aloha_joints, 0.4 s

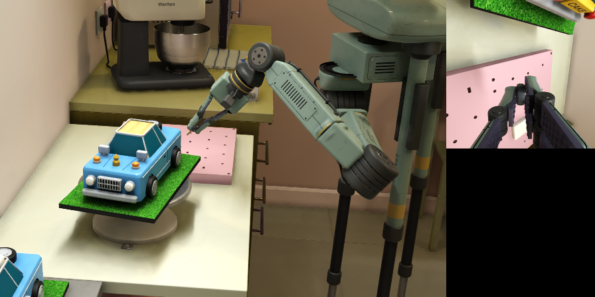R joints -80 83 52 140 -94 -85 55, 618 9 1010, 57 -31 -76, 70 -30 65, 9. Torso joints 611. Base. Camera 1088 1668 1662, -29 -88 -38, -96 29 5
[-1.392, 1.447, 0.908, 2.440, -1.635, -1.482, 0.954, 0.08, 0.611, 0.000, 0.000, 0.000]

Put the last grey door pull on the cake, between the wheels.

[-1.633, 1.107, 0.875, 2.383, -1.607, -1.362, 1.425, 0.00, 0.611, 0.000, 0.000, 0.000]
